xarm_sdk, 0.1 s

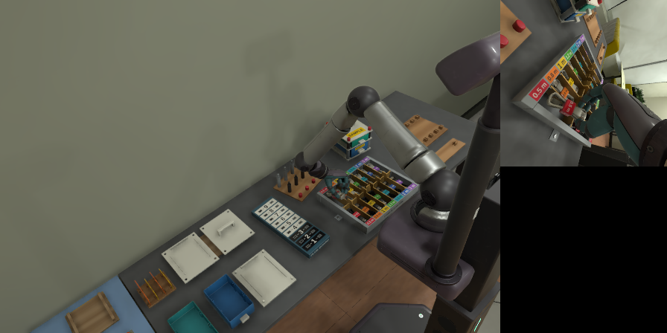R 469 -53 88, -46 3 -89, -4 -100 -1, 22, tips 14 30 124, 24 67 125, 6 66 125, -10 43 56, -22 41 51. Base. Camera -280 837 1298, 63 -40 -66, -62 -77 -12
arm.set_servo_cartesian([468.9, -52.7, 87.7, -179.5, 27.5, -2.2])
arm.set_gripper_position(192)
arm.move_thumb(14.4, 29.6, 124.0)
arm.move_index(23.6, 66.5, 125.4)
arm.move_middle(6.3, 65.9, 124.9)
arm.move_ring(-9.8, 43.1, 55.9)
arm.move_little(-21.8, 41.3, 50.8)
base.move(0.0, 0.0, 0.0)

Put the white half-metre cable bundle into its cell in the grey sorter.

arm.set_servo_cartesian([469.8, -52.2, 68.2, -179.3, 27.8, -2.1])
arm.set_gripper_position(61)
arm.move_thumb(17.4, 54.7, 114.9)
arm.move_index(21.5, 51.2, 120.6)
arm.move_middle(6.0, 52.5, 119.8)
arm.move_ring(-10.0, 43.0, 55.8)
arm.move_little(-21.4, 41.3, 50.7)
base.move(-0.2, 0.0, 0.0)
